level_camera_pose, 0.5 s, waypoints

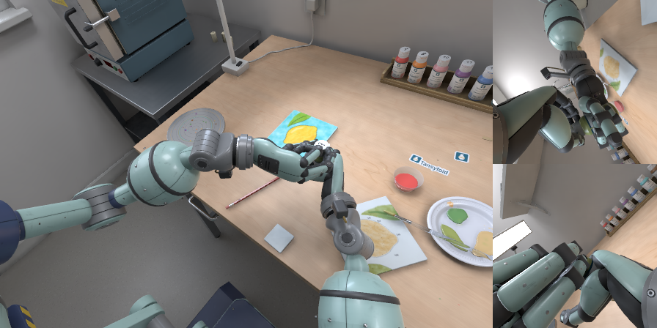R 28 460 381, -74 -1 68, 68 -1 74, 10, tips 15 8 124, 20 33 72, 6 33 71, -9 30 66. L 71 418 336, 81 24 54, -55 1 83, 19, tips 14 -26 124, 23 -60 124, 6 -59 123, -10 -43 56. Camera 1354, -14 78 61, 98 18 0
R507615345426499568568499574010t500500500i500500500m500500500r500500500 L518604334581524554445501583019t500500500i500500500m500500500r500500500

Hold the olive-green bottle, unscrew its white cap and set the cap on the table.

R507616345428499569569500572014i500504495m501504497r499504495 L518604334572524566432500574003t511440458i496529486m498525487r500501500
